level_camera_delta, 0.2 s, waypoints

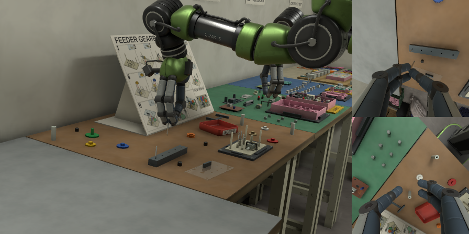R 325 273 1501, 1 100 0, 25 0 -97, 31, tips 0 -25 146, 12 23 147, -12 23 146. L 14 277 1068, 0 94 -34, 53 29 80, 0, tips 0 6 146, 12 -8 147, -12 -5 147. Base. Camera 391, 2 25 97, 100 -9 0

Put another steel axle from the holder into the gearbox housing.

R500500500500500500501t500500500i500500500m500500500 L529456524506502506501t500498500i500501500m500501500 B500500500
